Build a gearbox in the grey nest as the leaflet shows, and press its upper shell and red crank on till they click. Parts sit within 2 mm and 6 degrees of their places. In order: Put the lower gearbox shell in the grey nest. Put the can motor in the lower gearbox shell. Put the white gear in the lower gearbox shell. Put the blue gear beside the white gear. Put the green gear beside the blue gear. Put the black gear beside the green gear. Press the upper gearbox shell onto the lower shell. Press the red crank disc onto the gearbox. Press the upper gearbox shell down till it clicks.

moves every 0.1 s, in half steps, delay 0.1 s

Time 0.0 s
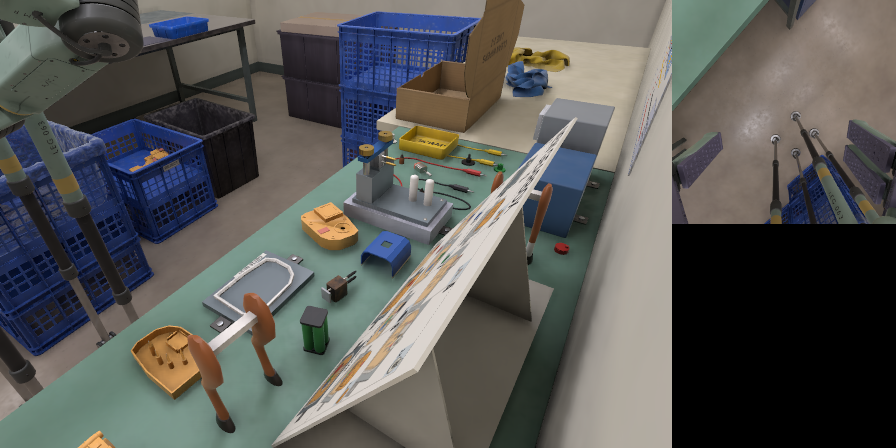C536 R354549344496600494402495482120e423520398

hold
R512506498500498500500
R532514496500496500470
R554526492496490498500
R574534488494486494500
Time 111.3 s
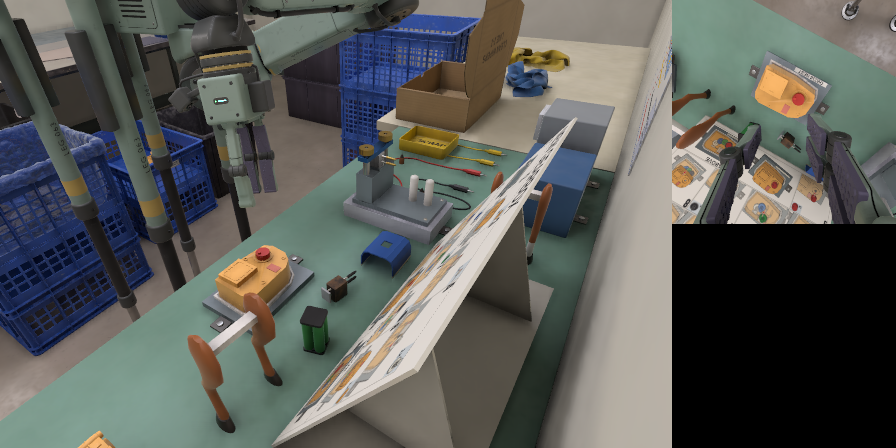C536 R469572373509597476516522596050e522524456

done
